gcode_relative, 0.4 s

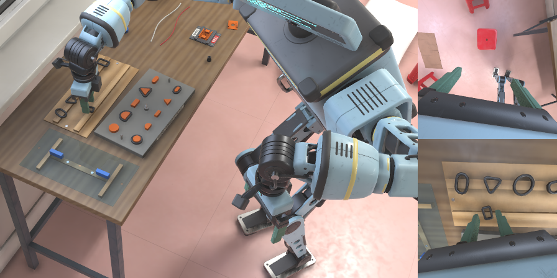R 608 -315 41, -1 0 -100, -59 -81 0, 36. L 429 364 306, 0 0 -100, 0 -100 0, 110. Base. Camera 919 911 1456, -32 -53 -78, -89 44 7

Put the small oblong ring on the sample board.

T1 G91 G1 X-0.2 Y-0.4 Z-11.4
